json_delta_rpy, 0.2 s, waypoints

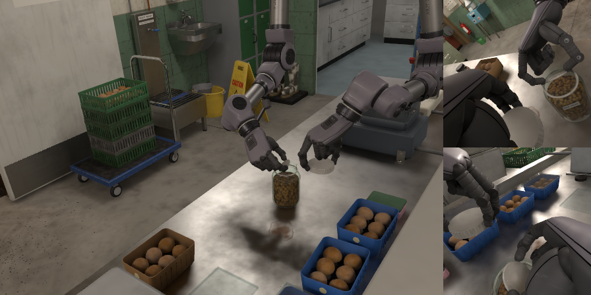R 399 38 121, -43 55 -71, 85 52 -11, 23, tips 15 20 108, 23 72 110, 5 45 65, -12 42 57, -28 39 52. L 398 148 166, 0 0 -100, -77 63 0, 58, tips 16 -12 125, 24 -84 125, 5 -87 126, -12 -43 56, -28 -40 51. Base. Camera 1254 619 697, -64 -63 -44, -67 74 -8

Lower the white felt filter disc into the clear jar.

{"right": {"position": {"x": -0.3, "y": 0.0, "z": 0.0}, "grip": 0.08, "thumb": {"thumb_x": 1.0, "thumb_y": 4.0, "thumb_z": 0.0}, "index": {"index_x": 0.1, "index_y": -5.4, "index_z": -1.9}, "middle": {"middle_x": 0.0, "middle_y": 0.1, "middle_z": 0.0}, "ring": {"ring_x": 0.2, "ring_y": -0.8, "ring_z": 0.8}, "little": {"little_x": 0.4, "little_y": -0.7, "little_z": 0.6}}, "left": {"grip": 0.45, "thumb": {"thumb_x": 4.5, "thumb_y": -43.2, "thumb_z": -13.1}, "index": {"index_x": -2.0, "index_y": 24.6, "index_z": -4.3}, "middle": {"middle_x": 0.0, "middle_y": 22.8, "middle_z": -4.6}, "ring": {"ring_x": 0.1, "ring_y": -0.1, "ring_z": 0.0}, "little": {"little_x": 0.2, "little_y": -0.1, "little_z": 0.0}}}
